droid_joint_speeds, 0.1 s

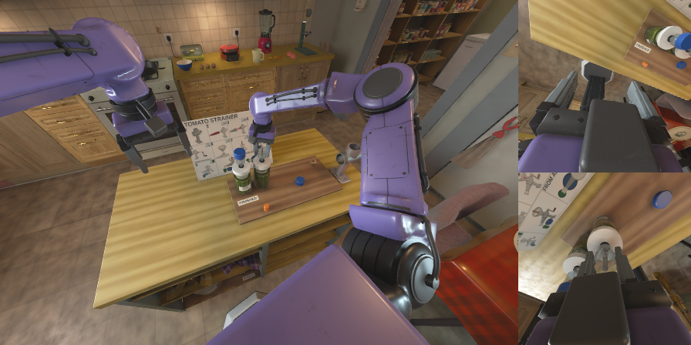R joints 133 39 25 86 -30 -75 85, 555 -338 227, 1 -1 -100, -70 -71 0, 38. L joints 150 -5 41 73 14 -97 70, 484 -13 427, 0 0 -100, 0 -100 0, 94. Torso joints 825. Base. Camera 110 -40 719, 55 -35 -76, -54 -84 0

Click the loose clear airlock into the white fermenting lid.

[-0.01, 0.00, 0.00, -0.01, 0.00, 0.00, 0.00, 1.00, -0.01, 0.00, 0.00, -0.01, 0.00, -0.01, 0.00, 0.00, -0.001, 0.000, 0.000, 0.00]
